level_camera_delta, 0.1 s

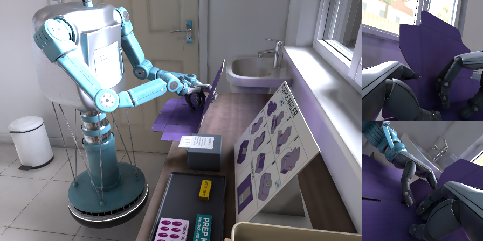R 55 562 1240, 22 96 16, 79 -28 55, 21, tips 16 28 125, 21 64 125, 4 64 125. L 96 560 1280, -9 46 -88, -86 41 30, 52, tips 18 -13 124, 21 -80 126, 4 -81 125. Base. Camera 586, -2 46 89, 100 4 0

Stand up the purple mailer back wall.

R500505500500500500499t499502500i500500500m500500500 L500503501501499499502t485502499i501499500m500500500 B500500500
